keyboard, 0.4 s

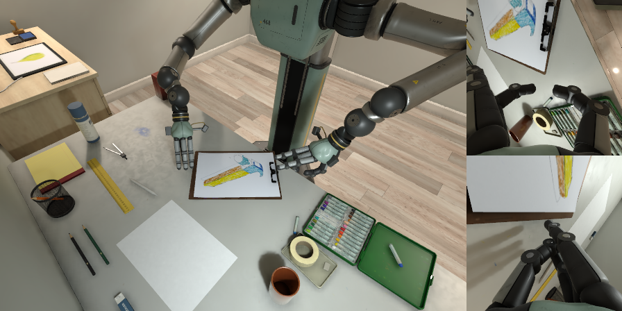R -175 681 608, 7 76 -64, 24 -64 -73, 0, tips 0 25 136, 23 9 155, 0 33 156, -23 9 155. L 218 623 510, -52 85 -5, 85 53 9, 25, tips 0 22 129, 23 -98 133, 0 -20 131, -23 -103 129. Camera 722, 0 73 68, 100 0 0

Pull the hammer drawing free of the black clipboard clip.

R> thumb 0 0 -1 middle 0 0 -1 L> a71 f2 w65 k1 q1 j6 x1
